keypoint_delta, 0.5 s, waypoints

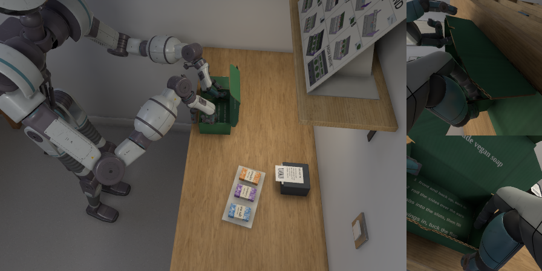R 5 1294 1016, -7 100 -6, 99 6 -16, 37, tips 22 19 153, 22 98 155, 8 55 93. L 98 1315 1218, 77 64 -5, 8 -1 100, 0, tips 15 -47 152, 33 -62 153, 5 -65 154. Base. Camera 2220, 0 81 59, 100 0 0

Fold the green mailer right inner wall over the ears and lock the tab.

R501509494507502509498501509t500501500i498500500m500499500 L504513500496503501496504501t510467485i495517491m501513494 B500500500
